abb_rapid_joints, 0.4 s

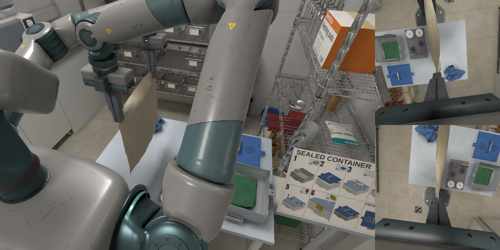R joints 136 9 -102 115 -48 70 93, 378 51 478, -1 0 -100, 1 -100 0, 2. L joints 105 16 -84 73 101 -103 61, 676 60 468, 0 -1 -100, -2 100 -1, 2. Torso joints 863. Base. Camera -52 -285 912, 71 19 -68, 27 -96 2
T_ROB_R: MoveAbsJ [135.9,8.9,-102.0,115.4,-48.1,70.3,93.4], vmax, fine, tool0;
T_ROB_R: g_MoveTo 1.9;
T_ROB_L: MoveAbsJ [105.3,16.1,-84.1,73.1,101.4,-102.9,60.6], vmax, fine, tool0;
T_ROB_L: g_MoveTo 2.0;
Set_torso [863.3];
Set_base [0.0,0.0,0.0];

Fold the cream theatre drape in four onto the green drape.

T_ROB_R: MoveAbsJ [136.2,8.7,-101.9,115.7,-48.1,70.3,93.6], vmax, fine, tool0;
T_ROB_R: g_MoveTo 2.9;
T_ROB_L: MoveAbsJ [105.6,15.8,-84.3,73.1,101.4,-103.1,60.3], vmax, fine, tool0;
T_ROB_L: g_MoveTo 3.1;
Set_base [0.0,-0.2,0.0];
